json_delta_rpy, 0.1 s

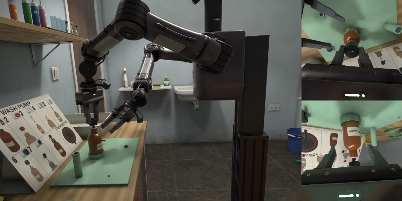R 516 156 124, 59 63 -50, -73 69 1, 80. L 557 202 178, 0 0 -100, 31 95 0, 35. Base. Camera 165 951 415, 18 -96 -21, -98 -18 -5

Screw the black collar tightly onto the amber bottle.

{"right": {"position": {"x": 8.3, "y": 9.4, "z": -8.2}, "rotation": {"roll": 0.2, "pitch": -0.5, "yaw": 0.4}}, "left": {"position": {"x": -0.6, "y": -0.2, "z": -5.6}, "grip": 0.26}}
